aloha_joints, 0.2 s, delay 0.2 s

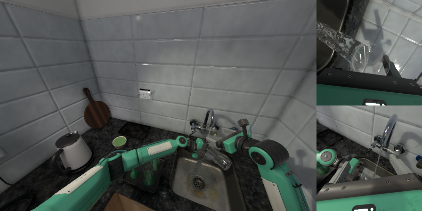R joints 21 28 -3 133 35 -82 -3, 583 -246 307, 83 31 -45, 44 -88 20, 102. L joints 57 3 -74 70 122 -33 31, 588 -270 164, -5 -98 -21, 20 -22 95, 71. Torso joints 738. Base. Camera 146 8 697, 87 10 -47, 12 -99 0
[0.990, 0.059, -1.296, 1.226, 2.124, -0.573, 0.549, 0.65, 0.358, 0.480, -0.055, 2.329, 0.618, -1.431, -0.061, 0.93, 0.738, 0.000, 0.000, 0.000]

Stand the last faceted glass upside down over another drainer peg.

[0.982, 0.076, -1.179, 1.242, 2.293, -0.656, 0.643, 0.46, 0.123, 0.444, 0.281, 2.355, 1.017, -1.375, 0.000, 0.93, 0.739, 0.000, 0.000, 0.000]
